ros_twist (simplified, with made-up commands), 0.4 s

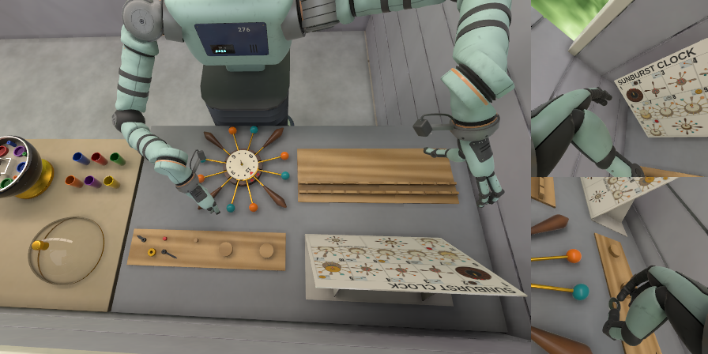R 527 -77 820, 1 0 -100, 76 64 1, 7, tips 14 24 91, 15 52 92, 5 37 54. L 530 478 1101, 0 0 -100, -80 -61 0, 81, tips 13 28 92, 18 -107 92, 4 -108 93. Base. Camera 731 146 1619, -35 -7 -93, -4 100 -6

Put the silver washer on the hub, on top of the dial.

right_twist: {linear: {x: -0.236, y: 0.115, z: 0.002}, angular: {x: 0.00, y: -0.01, z: 0.58}}
right_gripper: {position: 0.000}
right_thumb: {thumb_x: 0.000, thumb_y: 0.000, thumb_z: 0.000}
right_index: {index_x: 0.000, index_y: 0.000, index_z: 0.000}
right_middle: {middle_x: 0.000, middle_y: 0.000, middle_z: 0.000}
left_twist: {linear: {x: 0.000, y: 0.000, z: 0.000}, angular: {x: 0.00, y: 0.00, z: 0.00}}
left_gripper: {position: 0.081}
left_thumb: {thumb_x: 0.000, thumb_y: 0.000, thumb_z: 0.000}
left_index: {index_x: 0.000, index_y: 0.000, index_z: 0.000}
left_middle: {middle_x: 0.000, middle_y: 0.000, middle_z: 0.000}
cmd_vel: {linear: {x: 0.000, y: 0.000}, angular: {z: 0.000}}
